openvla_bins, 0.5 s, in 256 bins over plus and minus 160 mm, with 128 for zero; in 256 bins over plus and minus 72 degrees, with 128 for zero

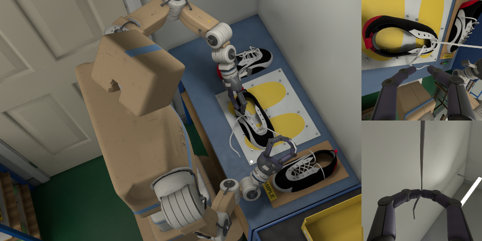R 365 60 1481, 51 -78 -37, -86 -44 -26, 0, tips 0 -8 131, 0 5 132. L 226 -48 1690, 31 81 51, 42 36 -83, 23, tips 0 20 146, 0 -20 146. Base. Camera 1660, -12 -41 -90

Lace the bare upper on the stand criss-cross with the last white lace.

128 128 128 128 128 128 0 128 128 128 128 128 128 126 126 133 130 131 129 45 128 128 128 128 128 128 128 128 128
